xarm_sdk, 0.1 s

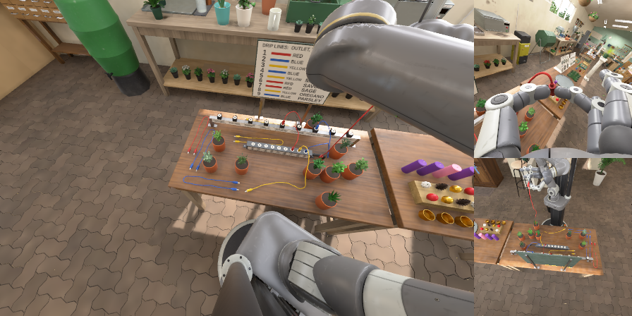R 479 39 680, 77 -60 -22, -51 -79 34, 6, tips 0 -17 159, 30 94 176, 0 12 161, -30 94 177. Base. Head 35 61. Camera -7 195 857, 40 28 -87, 57 -82 0
arm.set_servo_cartesian([478.6, 39.3, 679.6, 122.6, -66.2, 21.9])
arm.set_gripper_position(35)
arm.move_thumb(0.0, -17.1, 158.5)
arm.move_index(30.3, 94.3, 176.5)
arm.move_middle(0.0, 12.5, 160.5)
arm.move_ring(-30.3, 94.4, 176.6)
base.move(0.0, 0.0, 0.0)
head.move(35.1, 60.8)

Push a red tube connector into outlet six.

arm.set_servo_cartesian([465.2, 82.8, 678.8, 119.6, -68.4, 30.2])
arm.set_gripper_position(0)
arm.move_thumb(0.0, -6.1, 151.5)
arm.move_index(30.3, 94.2, 176.5)
arm.move_middle(0.0, -3.5, 150.5)
arm.move_ring(-30.3, 93.7, 176.2)
